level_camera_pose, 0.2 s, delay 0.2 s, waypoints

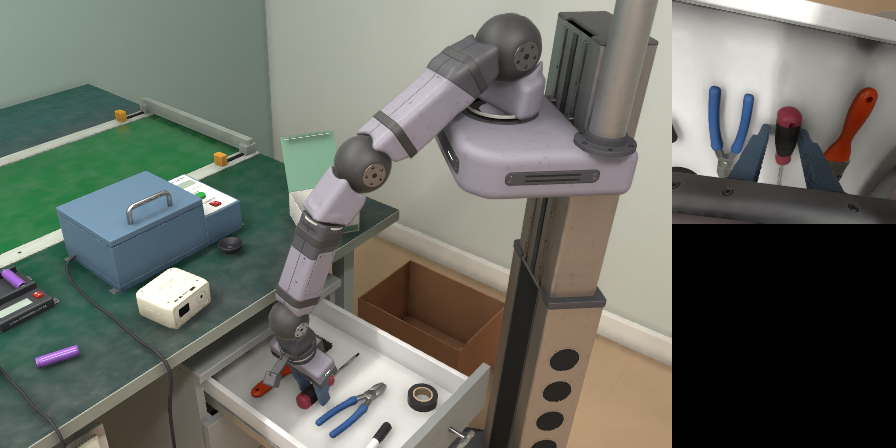R -48 999 974, 13 95 30, -77 -9 63, 42. Camera 1512, 0 52 85, 100 0 0
R488750494513595530423491563042

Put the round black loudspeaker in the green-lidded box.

R490733489513593534432483572042
